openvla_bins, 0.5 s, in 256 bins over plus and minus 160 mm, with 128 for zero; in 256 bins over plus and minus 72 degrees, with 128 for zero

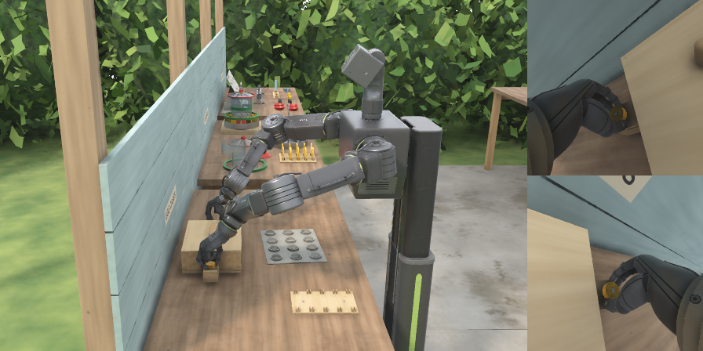R -179 172 2077, -1 95 32, -78 -21 60, 31, tips 13 18 104, 20 61 106, 5 61 105, -8 33 56, -18 33 50. L -167 279 1761, 0 95 32, 95 -10 30, 21, tips 13 -23 104, 20 -56 104, 3 -56 104, -8 -34 53, -18 -33 48. Base. Camera 882, 0 -95 -32

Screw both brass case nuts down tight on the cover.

128 128 127 128 128 128 96 128 128 128 128 128 128 128 128 128 128 128 128 128 128 128 128 128 127 128 199 152 20 125 152 143 130 117 133 127 117 134 128 128 127 128 128 127 128 128 128
